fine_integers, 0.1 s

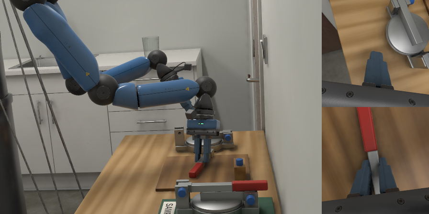R 555 -275 32, -15 -31 -94, -90 43 0, 17. L 571 62 112, 45 -35 -82, -62 -79 0, 0. Base. Camera 324 -1852 584, 7 97 -23, 99 -9 -7
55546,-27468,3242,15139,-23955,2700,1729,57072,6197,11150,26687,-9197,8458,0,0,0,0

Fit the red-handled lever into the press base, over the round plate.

55638,-27138,5430,15573,-23715,2781,29,57095,6181,11147,26690,-9198,8453,0,12,6,6
